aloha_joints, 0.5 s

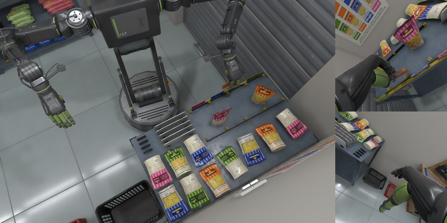R joints 73 93 -58 121 88 -68 19, 401 -379 245, -1 1 -100, 98 19 -1, 96, tips 15 -12 123, 21 106 124, 4 106 125, -13 107 122, -28 104 102. L joints 77 87 -89 123 45 -59 55, 434 404 115, 4 14 -99, -99 -13 -6, 0, tips 15 -39 124, 24 -52 125, 6 -54 125, -10 -41 61, -21 -40 56. Torso joints 464. Base. Camera 919 -42 1170, -38 8 -92, 30 95 -4
[1.348, 1.516, -1.554, 2.147, 0.784, -1.034, 0.966, 0.00, 0.015, -0.039, 0.124, 0.024, -0.052, 0.125, 0.006, -0.054, 0.125, -0.010, -0.041, 0.061, -0.021, -0.040, 0.056, 1.281, 1.621, -1.012, 2.108, 1.530, -1.184, 0.334, 1.00, 0.015, -0.012, 0.123, 0.021, 0.106, 0.124, 0.004, 0.106, 0.125, -0.013, 0.107, 0.122, -0.028, 0.104, 0.102, 0.464, 0.000, 0.000, 0.000]

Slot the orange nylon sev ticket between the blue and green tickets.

[1.266, 1.618, -1.594, 2.037, 0.763, -0.815, 0.874, 0.00, 0.015, -0.043, 0.123, 0.023, -0.050, 0.124, 0.006, -0.052, 0.124, -0.010, -0.040, 0.061, -0.021, -0.040, 0.056, 1.281, 1.620, -1.012, 2.109, 1.529, -1.185, 0.334, 1.00, 0.015, -0.012, 0.123, 0.021, 0.106, 0.124, 0.004, 0.106, 0.125, -0.013, 0.107, 0.122, -0.028, 0.104, 0.102, 0.464, 0.000, 0.000, 0.000]
